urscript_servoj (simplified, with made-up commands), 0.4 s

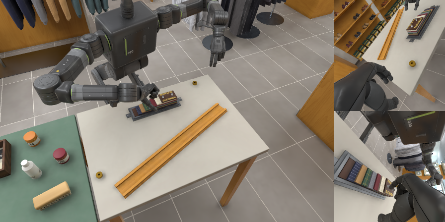R joints 105 57 -93 107 136 -66 -113, 438 -128 98, 34 44 -83, -80 60 0, 45, tips 15 6 124, 15 88 126, 6 44 74, -10 40 66, -21 39 60. L joints 106 90 -86 127 100 -62 -7, 394 300 102, 1 0 -100, -72 69 0, 41, tips 15 -18 124, 24 -75 125, 6 -75 125, -10 -40 66, -21 -39 60. Torso joints 176. Base. Camera 1026 -527 872, -50 40 -76, 63 78 0
right: servoj([1.8393, 0.9961, -1.6159, 1.8740, 2.3744, -1.1567, -1.9806])
right: rq_move(135)
right: set_thumb([0.015, 0.006, 0.124])
right: set_index([0.015, 0.088, 0.126])
right: set_middle([0.006, 0.044, 0.074])
right: set_ring([-0.010, 0.040, 0.066])
right: set_little([-0.021, 0.039, 0.060])
left: servoj([1.8570, 1.5699, -1.4931, 2.2235, 1.7539, -1.0753, -0.1182])
left: rq_move(145)
left: set_thumb([0.015, -0.018, 0.124])
left: set_index([0.024, -0.075, 0.125])
left: set_middle([0.006, -0.075, 0.125])
left: set_ring([-0.010, -0.040, 0.066])
left: set_little([-0.021, -0.039, 0.060])
set_torso([0.176])
set_base([0.000, 0.000, 0.0000])

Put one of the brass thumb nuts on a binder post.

right: servoj([1.8670, 1.2040, -1.6517, 1.8974, 2.3255, -1.0775, -1.9046])
right: set_little([-0.021, 0.039, 0.059])
left: servoj([1.8576, 1.5696, -1.4925, 2.2236, 1.7537, -1.0762, -0.1176])
left: set_index([0.023, -0.075, 0.125])
left: set_little([-0.021, -0.039, 0.059])
